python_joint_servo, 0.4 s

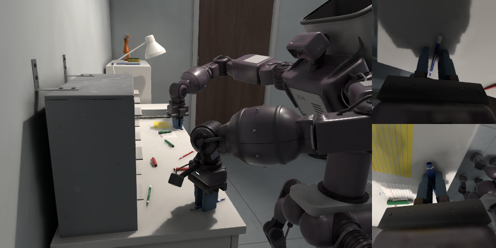R joints 99 88 -77 104 90 -72 -70, 698 -366 12, 1 0 -100, -93 -36 -1, 10. L joints 97 80 -70 97 88 -78 61, 737 338 12, 0 0 -100, 35 -94 0, 21. Torso joints 87. Camera 911 946 392, -18 -95 -27, -98 18 2
right.servo_j([1.729, 1.531, -1.342, 1.813, 1.572, -1.258, -1.228])
right.gripper.move(0.010)
left.servo_j([1.686, 1.394, -1.217, 1.685, 1.539, -1.357, 1.060])
left.gripper.move(0.021)
torso.move(0.087)

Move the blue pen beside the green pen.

right.servo_j([1.784, 1.540, -1.298, 1.843, 1.607, -1.344, -1.181])
right.gripper.move(0.000)
left.servo_j([1.686, 1.393, -1.216, 1.685, 1.538, -1.357, 1.061])
left.gripper.move(0.000)
